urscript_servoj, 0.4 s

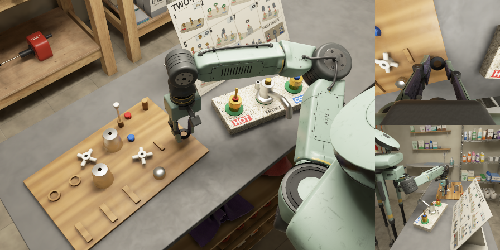R joints 69 109 -73 119 115 -95 76, 616 -34 53, 0 0 -100, -38 -92 0, 33. Torso joints 579. Base. Camera 172 435 943, 40 -44 -80, -75 -66 -1
servoj([1.2047, 1.9013, -1.2785, 2.0733, 2.0024, -1.6547, 1.3271])
rq_move(186)
set_torso([0.579])
set_base([0.000, 0.000, 0.0000])

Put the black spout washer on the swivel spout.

servoj([1.3280, 1.9561, -1.1160, 1.9715, 2.1166, -1.8044, 1.1897])
rq_move(196)
